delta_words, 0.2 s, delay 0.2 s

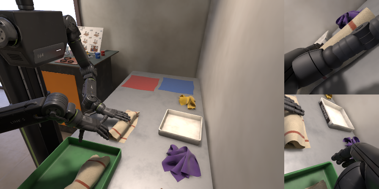R -181 457 474, 1 100 0, 94 -1 34, 81, tips 12 -11 103, 18 88 105, 3 90 105, -10 91 102, -23 87 86. L -129 584 705, 39 92 -10, -88 40 24, 81, tips 102 -1 26, 23 -124 77, 4 -130 84, -14 -123 80, -32 -106 68. Base. Camera 1383, 1 48 88, 100 -3 0

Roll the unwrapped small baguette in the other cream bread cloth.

R right 1 down 1 tipaway 0t500500500i500502499m500500500l500501499 L right 18 down 6 near 4 tipaway 1 tipleft 4t500500500i500504505m500502502r500504505l500503503 B500500500
